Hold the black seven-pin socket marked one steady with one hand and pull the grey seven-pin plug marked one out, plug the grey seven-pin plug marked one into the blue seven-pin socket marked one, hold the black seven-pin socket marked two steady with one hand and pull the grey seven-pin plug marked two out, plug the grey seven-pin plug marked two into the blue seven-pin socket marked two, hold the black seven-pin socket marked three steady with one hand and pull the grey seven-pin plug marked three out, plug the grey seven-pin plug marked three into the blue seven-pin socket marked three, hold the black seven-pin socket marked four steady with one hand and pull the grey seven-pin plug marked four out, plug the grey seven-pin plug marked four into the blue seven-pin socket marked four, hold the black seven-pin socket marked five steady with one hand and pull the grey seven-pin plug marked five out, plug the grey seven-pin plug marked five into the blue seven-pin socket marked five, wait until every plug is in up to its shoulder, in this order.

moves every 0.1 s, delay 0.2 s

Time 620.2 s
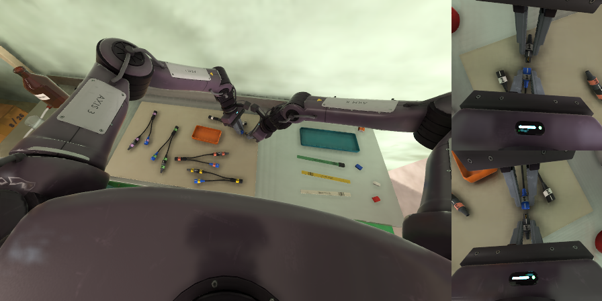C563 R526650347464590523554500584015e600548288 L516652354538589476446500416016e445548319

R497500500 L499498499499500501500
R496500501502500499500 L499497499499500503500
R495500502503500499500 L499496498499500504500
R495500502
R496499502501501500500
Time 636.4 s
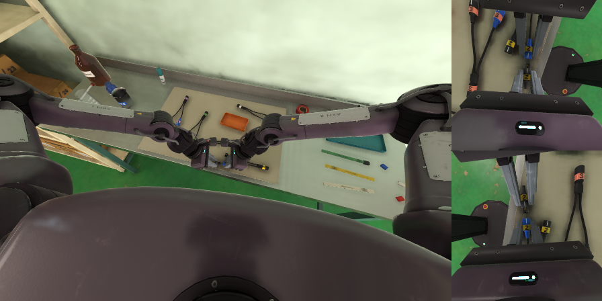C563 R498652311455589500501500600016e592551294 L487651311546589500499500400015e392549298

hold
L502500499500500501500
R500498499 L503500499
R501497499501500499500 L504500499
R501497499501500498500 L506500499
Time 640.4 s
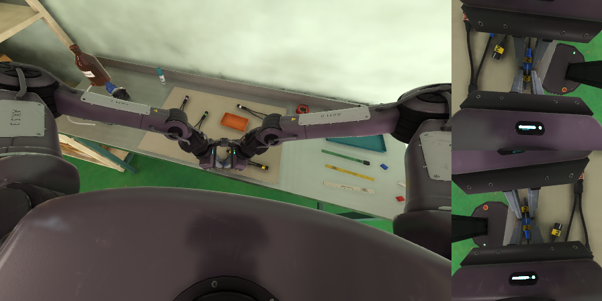C563 R498652311454589500501500600016e592551294 L492652311540592499500500400015e400549305

hold
R501498500 L501498499
R501491500 L501491499
R502482500 L502483500
R509477507 L509477508
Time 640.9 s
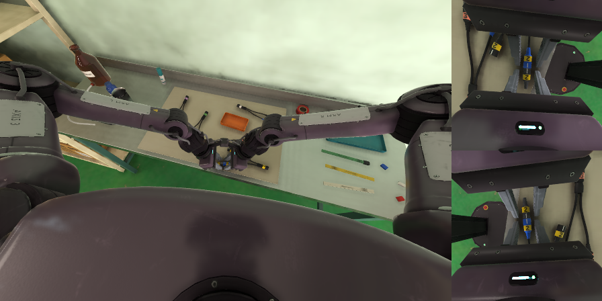C563 R498652311454589500501501600032e592551294 L492652311540592499500500400032e400549305

R518477517e511482494 L517476517500500499500
R527485526e511484493 L524485526500501499500
R532495532500501500500e511492493 L528495532500501498500
R533500533e509497494 L530499534500501498500
R533500533e505495497 L530499533500501498500
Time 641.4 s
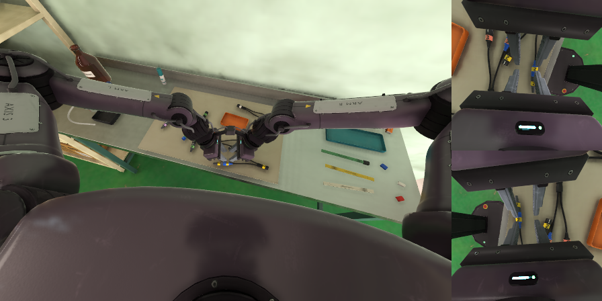C562 R506642319454589500501500600032e598543292 L499642319541591499499500400032e405545309

R531499531 L528499531501501498500
R529499528501501499500 L525499529501501498500
R522500520 L519500521
R514499514 L513498514501500499500
R506499506 L506499506
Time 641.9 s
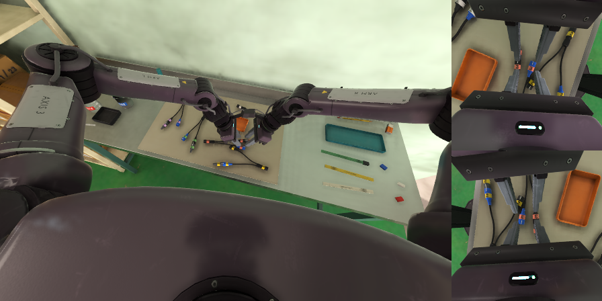C563 R523643336454589501503500600032e600542288 L514643337544590498497500400032e419547315

L500499500500500499500
R499499499
L499499499
hold
hold
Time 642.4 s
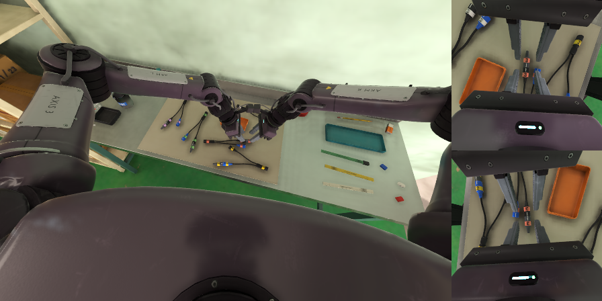C563 R526643340454589501503500600032e601541288 L517643341545589498497500400032e423548316

hold
hold
hold
hold
hold
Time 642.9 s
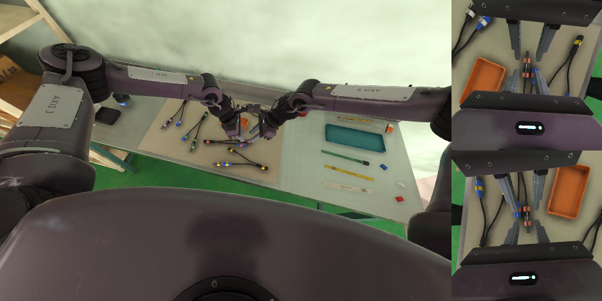C563 R526643340454589502503500600032e600541288 L517643341545589498497500400032e423548316

hold
hold
hold
hold
hold
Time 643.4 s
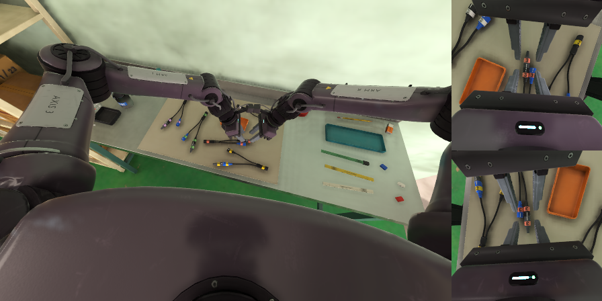C563 R526643340454589502503500600032e600541288 L517643341545589498497500400032e423548316

hold
hold
hold
hold
hold
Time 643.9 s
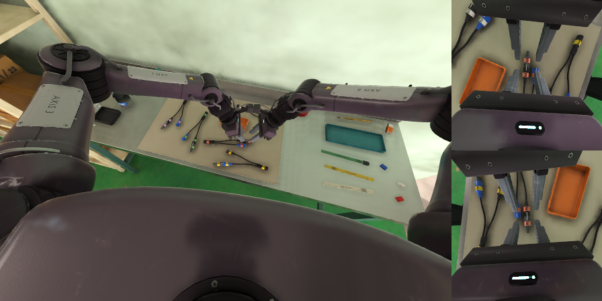C563 R526643340454589502503500600032e600541288 L517643341545589498497500400032e423548316

hold
hold
R497506500500501500496
R494513501500502500500
R495518501500502500500
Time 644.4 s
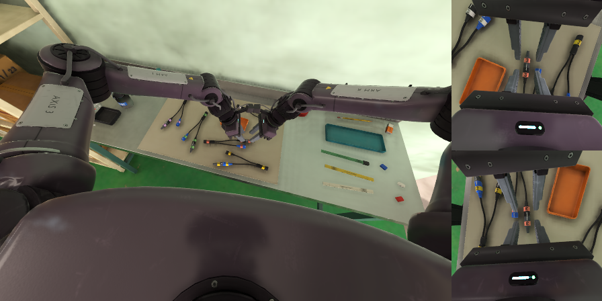C563 R526643340454589502503500600032e600541288 L517643341545589498497500400032e423548316

R497518500
R499514499
R500508499
R500504499
hold
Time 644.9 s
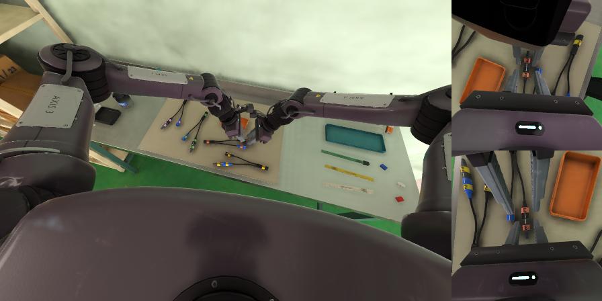C563 R524651341454589502505500600028e598547290 L517643341545589498497500400032e423548316

hold
R500499499500500500472
hold
hold
hold
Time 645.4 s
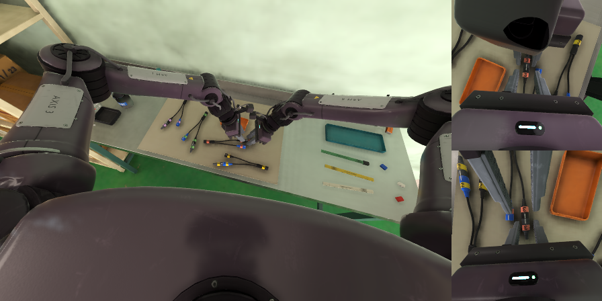C563 R524653341454589502506500600028e597548291 L517643341545589498497500400032e423548316

hold
hold
hold
hold
R500499500 L500500500
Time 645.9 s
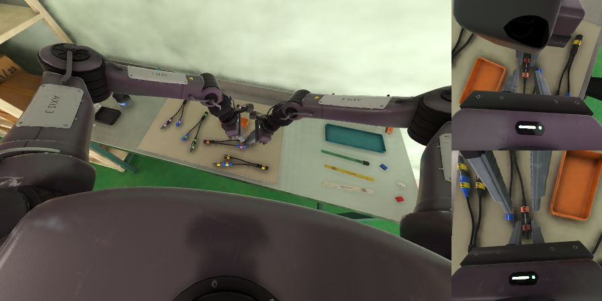C563 R525653341454589502506500600019e597548291 L517643341545589498497500400032e423548316

R500499502 L501502503
R500499504 L502504505500501500500
R500499505 L502504506500502500500
R500499504 L502504506
R499499502 L501502503500501500500
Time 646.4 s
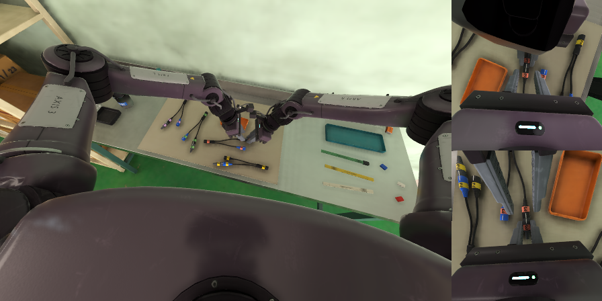C563 R525652342454589502506500600015e597548291 L518644342545589498496500400032e424548317

hold
hold
L499499499
hold
hold
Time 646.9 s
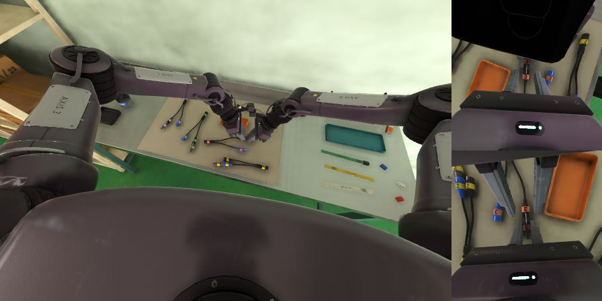C563 R524652344454589502505500600015e596548292 L519645344545589497494500400032e426549317

hold
hold
hold
hold
hold
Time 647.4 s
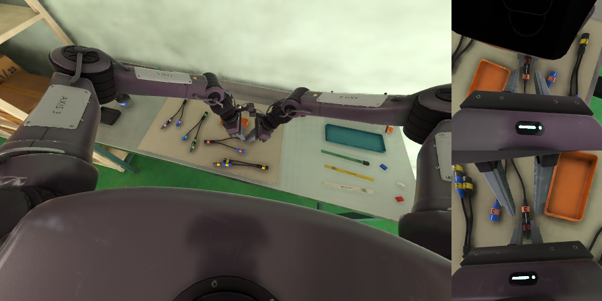C563 R525652344454589502505500600015e596548292 L518645344545589497494500400032e426549317

hold
hold
hold
hold
hold
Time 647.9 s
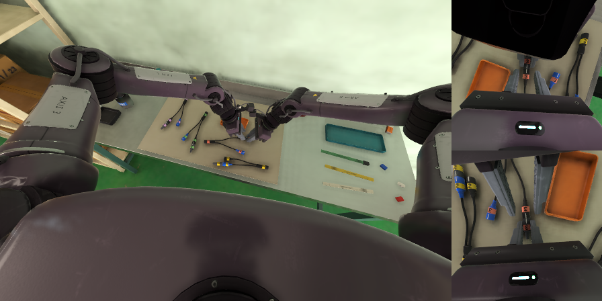C563 R525652344454589502506500600015e596548292 L518645344545589497494500400032e426549317

hold
hold
hold
hold
hold
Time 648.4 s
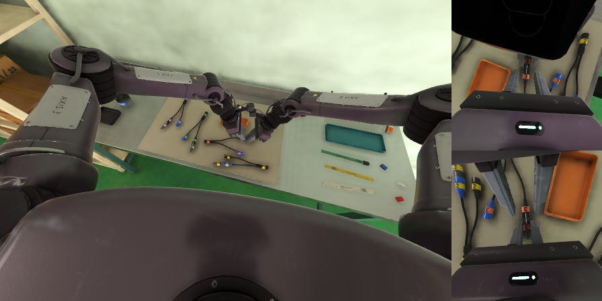C563 R525652344454589502506500600015e596548292 L518645344545589497494500400032e426549317

hold
hold
hold
hold
hold
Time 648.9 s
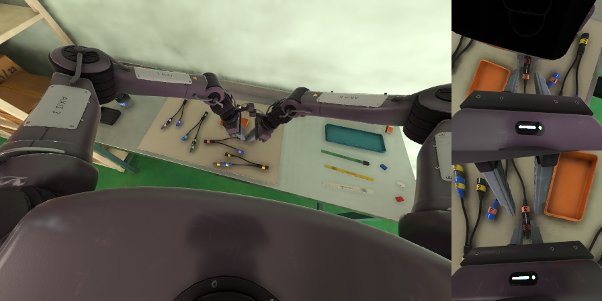C563 R525652344454589502506500600015e596548292 L518645344545589497494500400032e426549317

hold
hold
hold
hold
hold
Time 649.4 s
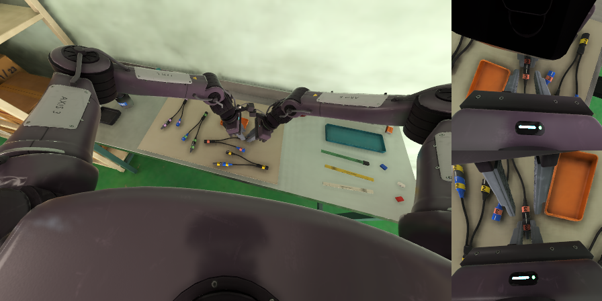C563 R525652344454589502506500600015e596548292 L518645344545589497494500400032e426549317

hold
hold
hold
hold
hold
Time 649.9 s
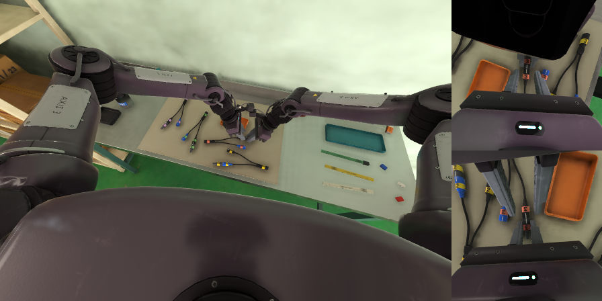C563 R525652344454589502506500600015e596548292 L518645344545589497494500400032e426549317

hold
hold
hold
hold
hold
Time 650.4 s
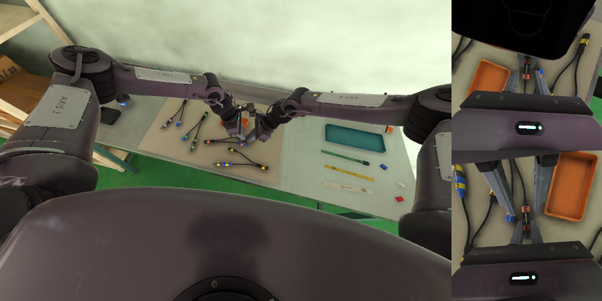C563 R525652344454589502506500600015e596548292 L518645344545589497494500400032e426549317

hold
hold
hold
hold
hold
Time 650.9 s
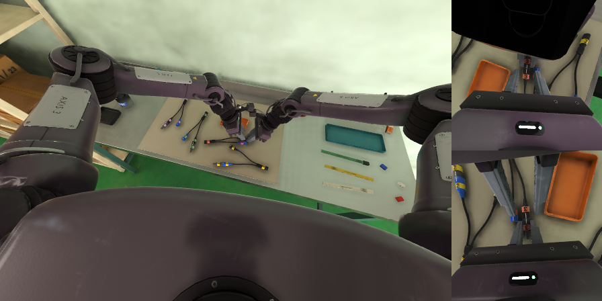C563 R525652344454589502506500600015e596548292 L518645344545589497494500400032e426549317

hold
hold
hold
hold
hold
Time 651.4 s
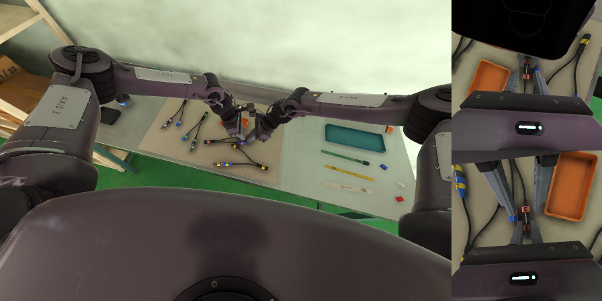C563 R525652344454589502506500600015e596548292 L518645344545589497494500400032e426549317

hold
hold
hold
hold
hold
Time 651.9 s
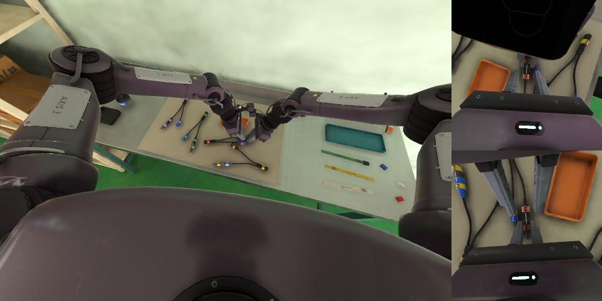C563 R525652344454589502506500600015e596548292 L518645344545589497494500400032e426549317

hold
hold
hold
hold
hold
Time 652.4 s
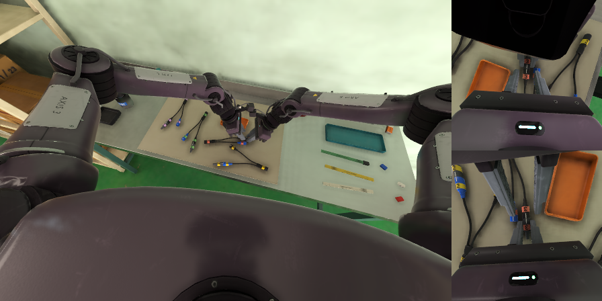C563 R525652344454589502506500600015e596548292 L518645344545589497494500400032e426549317

hold
hold
hold
hold
hold
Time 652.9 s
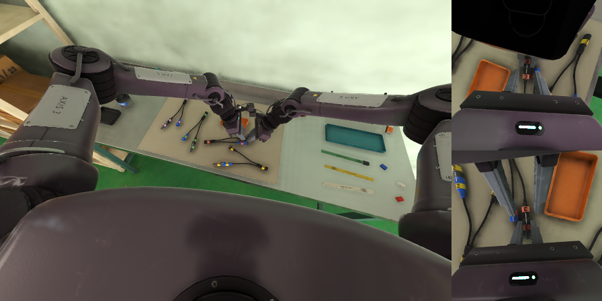C563 R525652344454589502506500600015e596548292 L518645344545589497494500400032e426549317

hold
hold
hold
hold
hold
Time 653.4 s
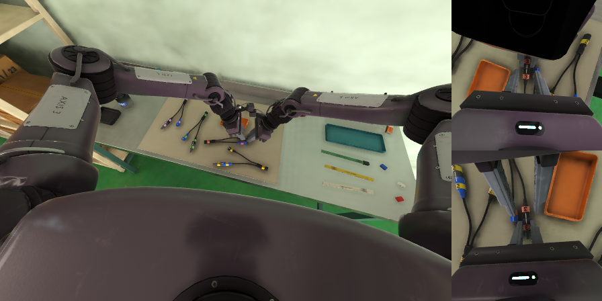C563 R525652344454589502506500600015e596548292 L518645344545589497494500400032e426549317

hold
hold
hold
hold
hold
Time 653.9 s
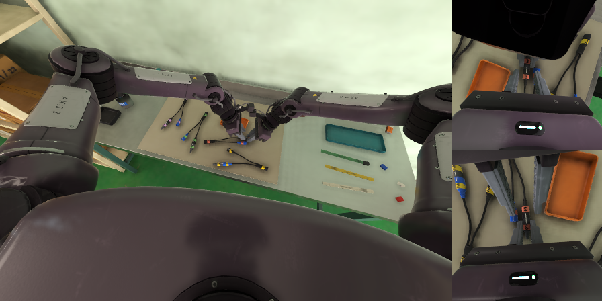C563 R525652344454589502506500600015e596548292 L518645344545589497494500400032e426549317

hold
hold
hold
hold
hold
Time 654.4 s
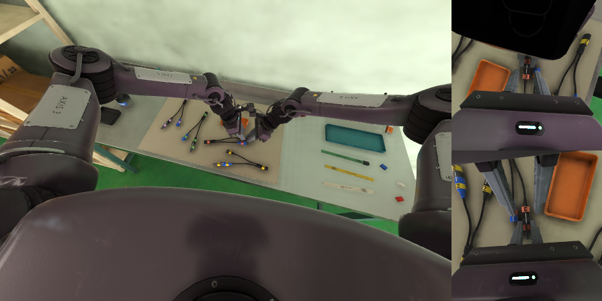C563 R525652344454589502506500600015e596548292 L518645344545589497494500400032e426549317

hold
hold
hold
hold
hold
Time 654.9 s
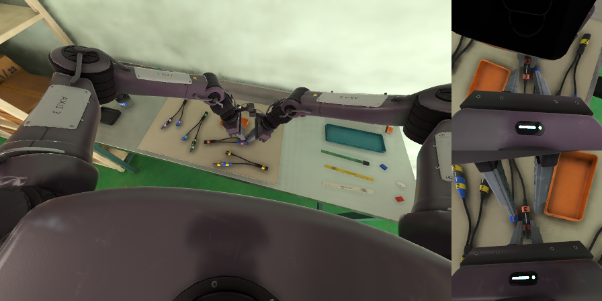C563 R525652344454589502506500600015e596548292 L518645344545589497494500400032e426549317

hold
hold
hold
hold
hold
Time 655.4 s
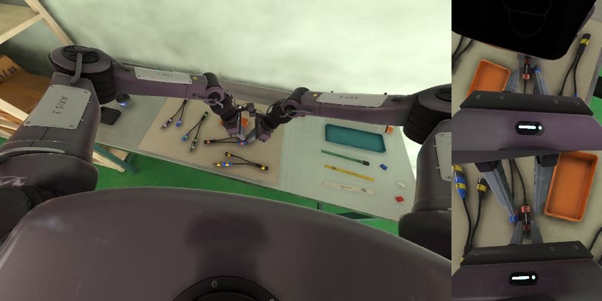C563 R525652344454589502506500600015e596548292 L518645344545589497494500400032e426549317

hold
hold
hold
hold
hold
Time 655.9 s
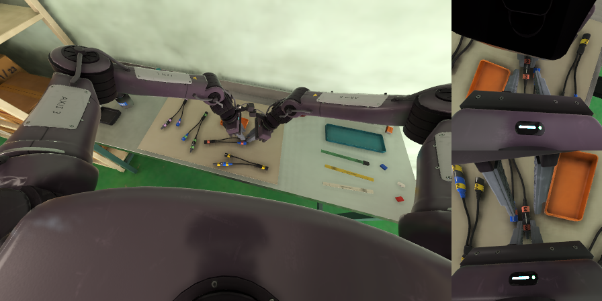C563 R525652344454589502506500600015e596548292 L518645344545589497494500400032e426549317

hold
hold
hold
hold
hold
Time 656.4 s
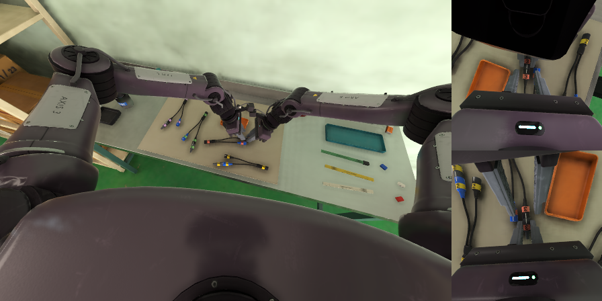C563 R525652344454589502506500600015e596548292 L518645344545589497494500400032e426549317

hold
hold
hold
hold
hold
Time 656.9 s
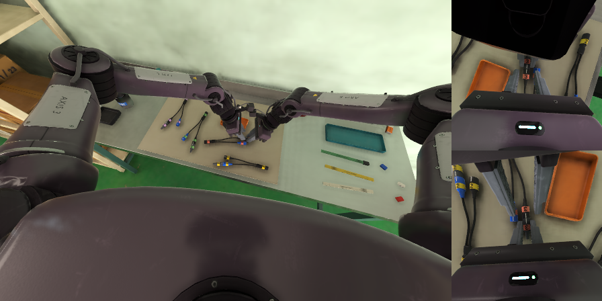C563 R525652344454589502506500600015e596548292 L518645344545589497494500400032e426549317

hold
hold
hold
hold
hold
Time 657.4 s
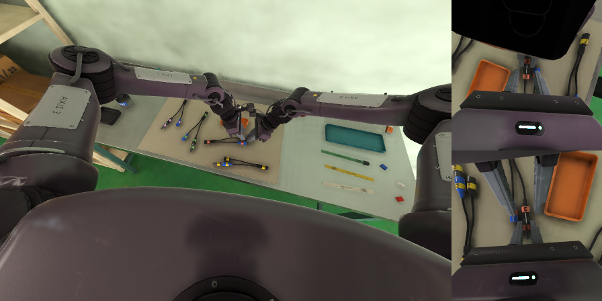C563 R525652344454589502506500600015e596548292 L518645344545589497494500400032e426549317

hold
hold
hold
hold
hold
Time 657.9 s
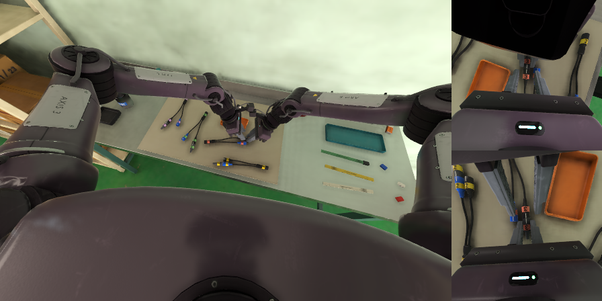C563 R525652344454589502506500600015e596548292 L518645344545589497494500400032e426549317

hold
hold
hold
hold
hold
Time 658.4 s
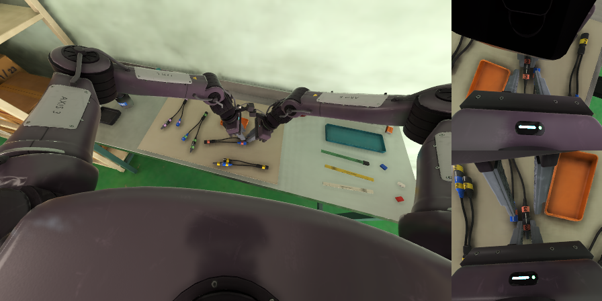C563 R525652344454589502506500600015e596548292 L518645344545589497494500400032e426549317

hold
hold
hold
hold
hold
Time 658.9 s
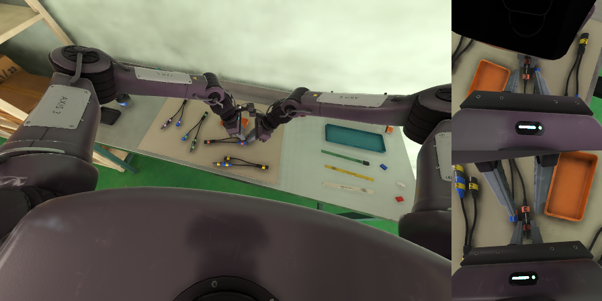C563 R525652344454589502506500600015e596548292 L518645344545589497494500400032e426549317

hold
hold
hold
hold
hold
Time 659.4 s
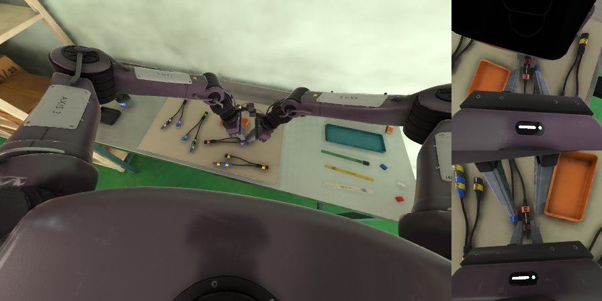C563 R525652344454589502506500600015e596548292 L518645344545589497494500400032e426549317

hold
hold
hold
hold
hold
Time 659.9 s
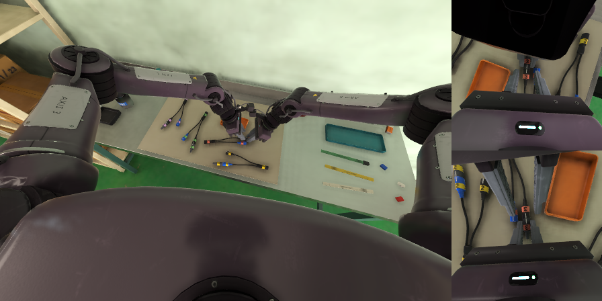C563 R525652344454589502506500600015e596548292 L518645344545589497494500400032e426549317

hold
hold
hold
hold
hold
